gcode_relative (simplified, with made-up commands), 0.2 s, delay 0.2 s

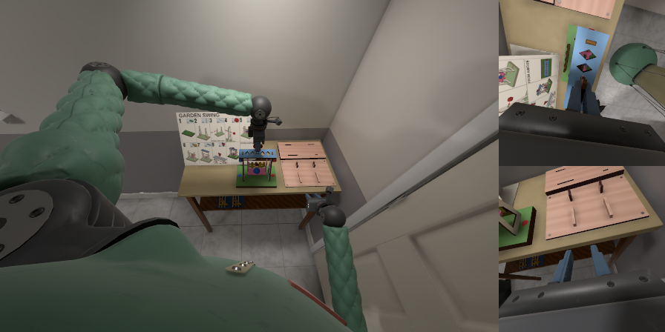R 615 -99 62, 70 32 -64, 42 -91 0, 33. L 653 215 250, 0 0 -100, -92 -39 0, 6. Base. Head 23 52. Camera 129 33 817, 56 24 -79, 39 -92 0

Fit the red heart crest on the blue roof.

T2 G91 G1 X-0.6 Y0.3 Z-4.6 A0.0 B0.0 C0.0 S0.1
